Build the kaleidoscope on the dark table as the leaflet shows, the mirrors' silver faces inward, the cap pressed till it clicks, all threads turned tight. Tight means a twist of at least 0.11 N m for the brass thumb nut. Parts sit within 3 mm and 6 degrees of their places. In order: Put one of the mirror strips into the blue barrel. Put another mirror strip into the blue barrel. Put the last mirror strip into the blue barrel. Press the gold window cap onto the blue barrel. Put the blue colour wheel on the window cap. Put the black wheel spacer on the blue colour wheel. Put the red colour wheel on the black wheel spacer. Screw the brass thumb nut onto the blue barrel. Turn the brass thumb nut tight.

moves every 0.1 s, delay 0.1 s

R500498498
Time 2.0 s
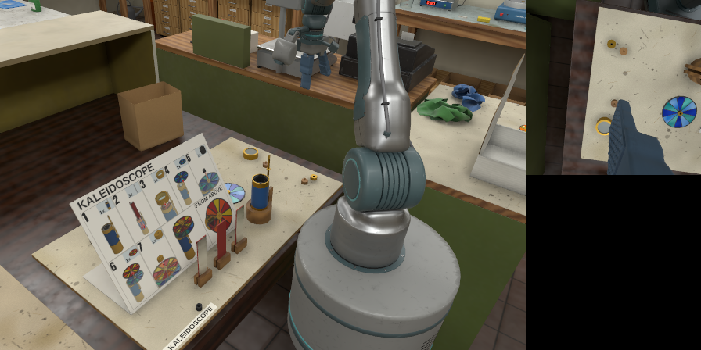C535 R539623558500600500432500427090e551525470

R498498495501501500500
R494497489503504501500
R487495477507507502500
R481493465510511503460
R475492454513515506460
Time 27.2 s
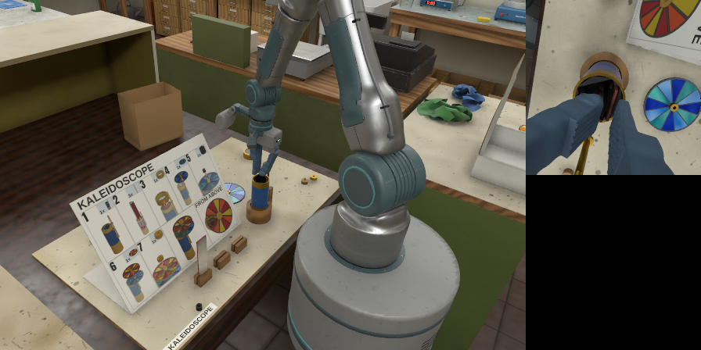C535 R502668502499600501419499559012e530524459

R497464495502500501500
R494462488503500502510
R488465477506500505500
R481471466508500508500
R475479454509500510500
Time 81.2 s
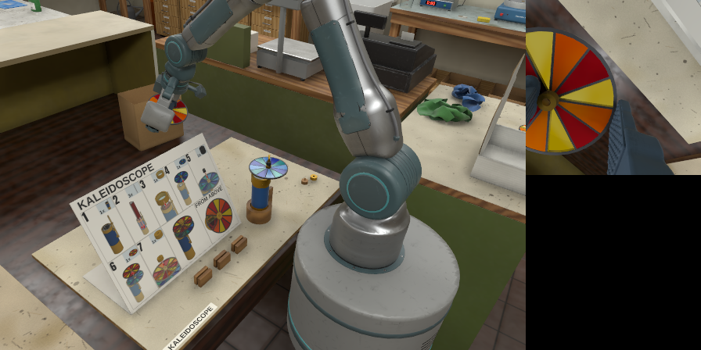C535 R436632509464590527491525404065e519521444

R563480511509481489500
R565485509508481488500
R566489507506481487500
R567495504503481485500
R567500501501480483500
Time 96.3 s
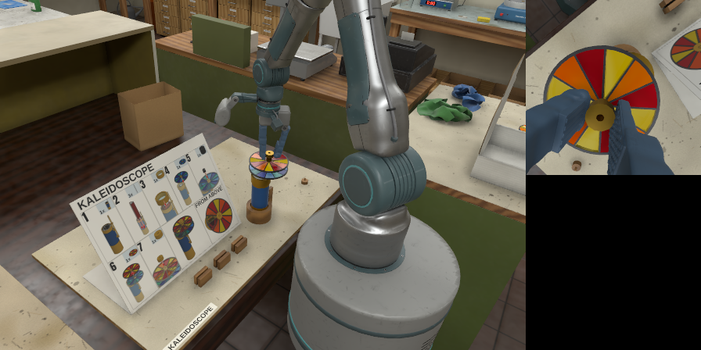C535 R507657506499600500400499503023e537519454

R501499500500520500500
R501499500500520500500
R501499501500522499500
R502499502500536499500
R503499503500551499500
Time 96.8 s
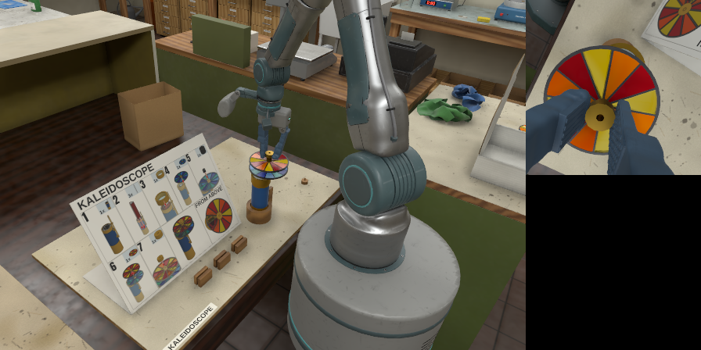C535 R507657507499600500408499540023e537519455

R504499503500559499500
R505499502500560499500
R506499500500561499500
R507499499500561499500
R507499498500561500500
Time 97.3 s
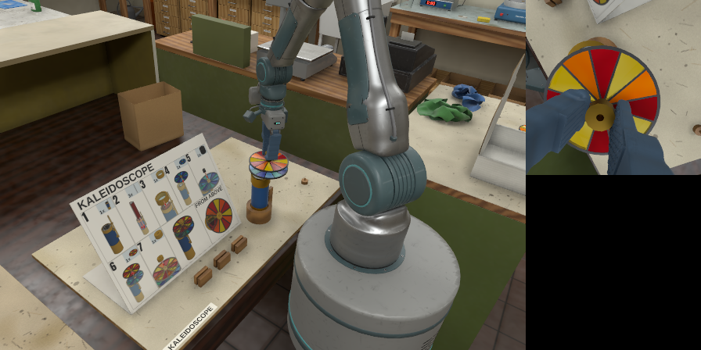C535 R510657509499600500484500599023e538519456

R506499497500559500500
R504499496499548499500
R503499496499536499512
R502499497500520500500
R501499498
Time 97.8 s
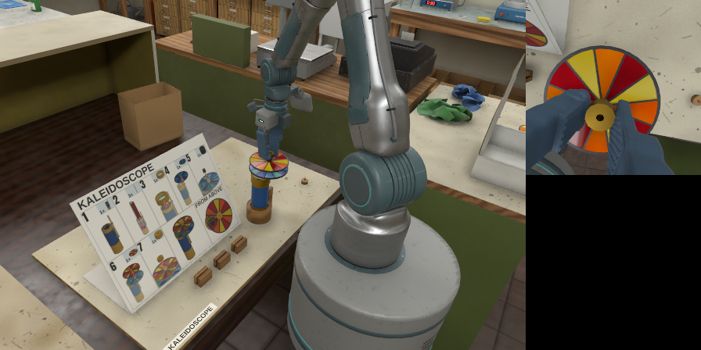C535 R512657508500600500569500572023e539519455

hold
hold
hold
hold
hold
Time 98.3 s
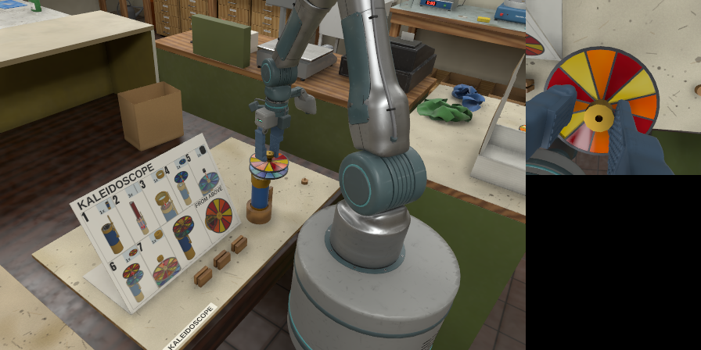C535 R512657508499600500573500568035e539519455

hold
hold
R500499501500488500500
R500499504500474500500
R497500504500457500500
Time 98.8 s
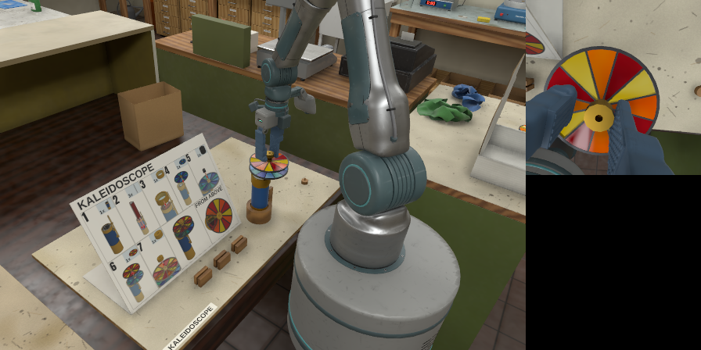C535 R512657509499600500570500572035e539519455

R494500503500445500500
R492500500501439500500
R491500499501438500500
R492500496500437501500
R493500495500437501500
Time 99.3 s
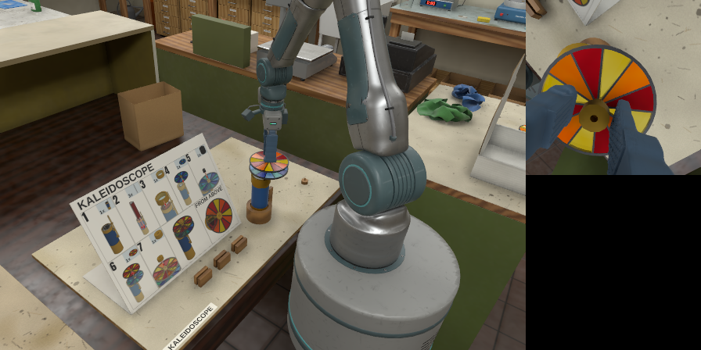C535 R509658510500600500483500599035e537520457

R494500493500438501500
R495499492500438500500
R496498491500438500500
R498498491500438501500
R500499491500438501500
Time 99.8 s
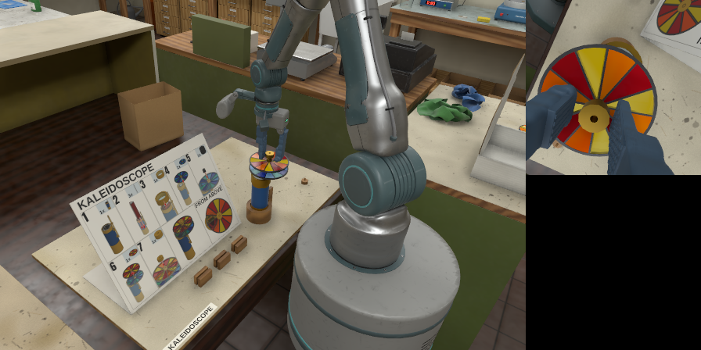C535 R506658507500600500404500528035e535520455

R502499490500438500500
R504499490500438500500
R505499492500438500500
R507499494499438500500
R508499495499438500500
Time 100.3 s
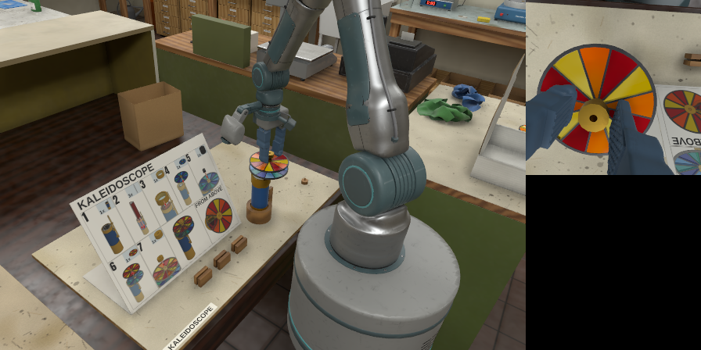C535 R507658503500600501433500426035e536518453

R509499497500438500500
R510499499500437500500
R509498501500437500500
R508499502500438500500
R507499504501438500500
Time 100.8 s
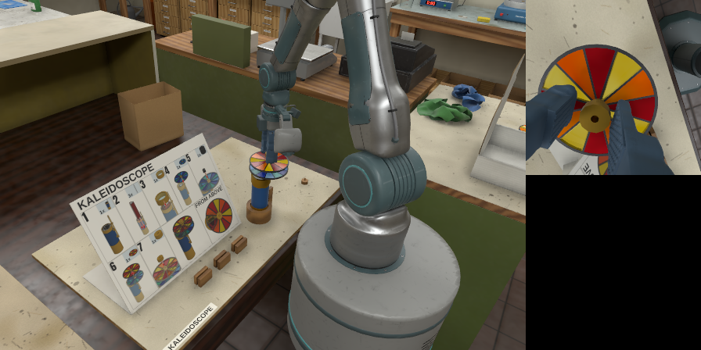C535 R512658502499600500537500407035e539518453

R506499505501438500500
R505499507501438500500
R503499507500440500500
R499499505500450500500
R496498503501463500486
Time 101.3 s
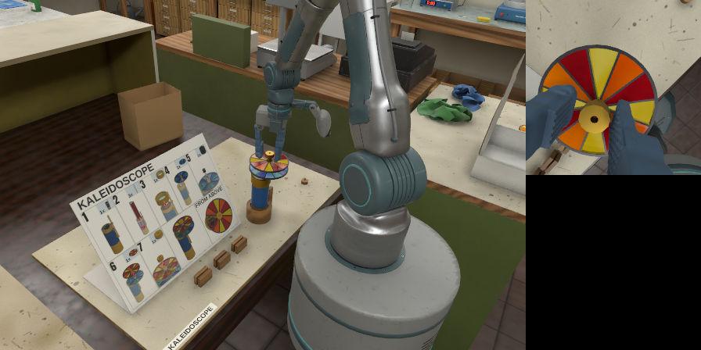C535 R514658506499600500600501491035e540518454

R497499500501480500500
R499499499
R500499499
R500499499500500500500
hold
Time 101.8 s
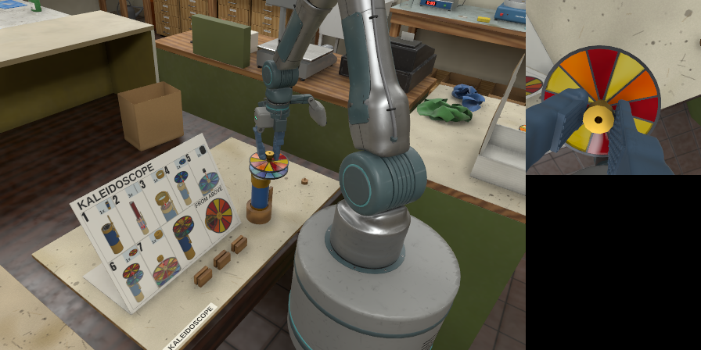C535 R513658507500600500597500525025e539519455

R500499499500500500495
hold
hold
R500499497500512500500
R500499496500527500500
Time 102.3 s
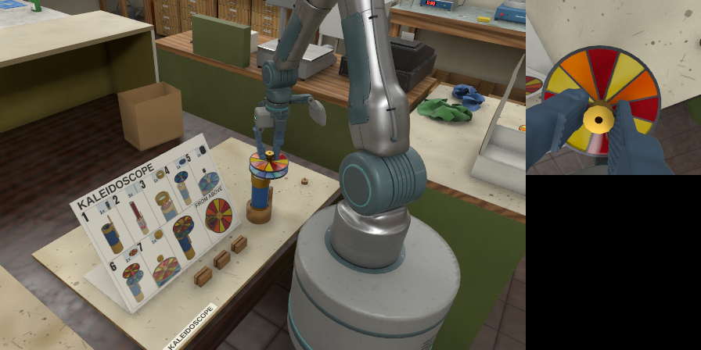C535 R513658507500600500597500525025e539519455

R500499494500544500500
R499499493500555500500
R497499493500561500500
R496499494500559500500
R497499496500546500500
